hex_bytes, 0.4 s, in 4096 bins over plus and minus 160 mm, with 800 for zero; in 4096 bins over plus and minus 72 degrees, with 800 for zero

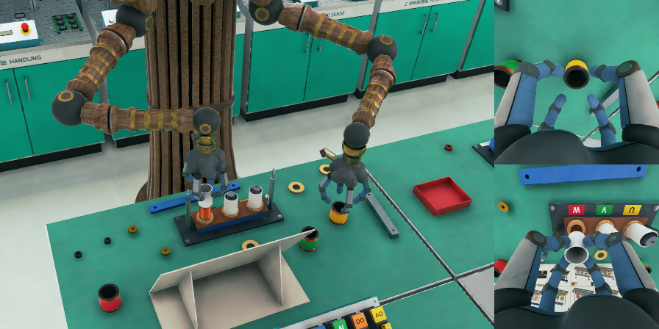R -62 1300 1367, 0 100 0, 92 0 -38, 40, tips 0 -30 178, 30 0 178, 0 30 178, -30 0 178. L 408 1379 1434, 0 100 0, -4 0 100, 74, tips 0 47 179, 47 0 179, 0 -47 179, -47 0 179. Base. Camera 1478, 4 65 76, 100 -6 0

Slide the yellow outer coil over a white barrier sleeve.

8047FA85C800800800DEC8008008008008008008008008008008008008008008008008008009E7800800800800800800800800800800800800800800800
